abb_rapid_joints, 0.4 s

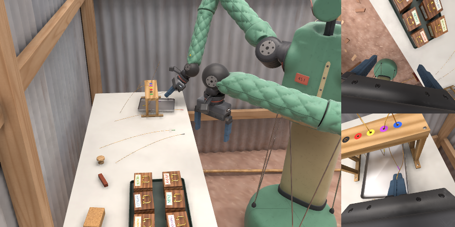R joints 35 128 -90 138 4 -38 123, 289 -749 850, 48 -47 -74, -71 -71 0, 0. L joints 94 15 -80 88 -87 101 -107, 783 -115 1092, 0 0 -100, 0 -100 0, 110. Torso joints 617. Camera 1665 442 1740, -67 -56 -49, -65 76 0
T_ROB_R: MoveAbsJ [35.3,128.0,-89.8,137.5,3.5,-38.1,122.6], vmax, fine, tool0;
T_ROB_R: g_MoveTo 0.0;
T_ROB_L: MoveAbsJ [93.8,15.2,-80.1,88.0,-86.9,100.8,-106.6], vmax, fine, tool0;
T_ROB_L: g_MoveTo 110.0;
Set_torso [617.0];

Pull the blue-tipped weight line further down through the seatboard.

T_ROB_R: MoveAbsJ [31.8,128.9,-86.9,137.3,7.9,-35.1,121.2], vmax, fine, tool0;
T_ROB_L: MoveAbsJ [93.8,15.2,-80.1,88.0,-86.8,100.8,-106.6], vmax, fine, tool0;
Set_torso [616.1];
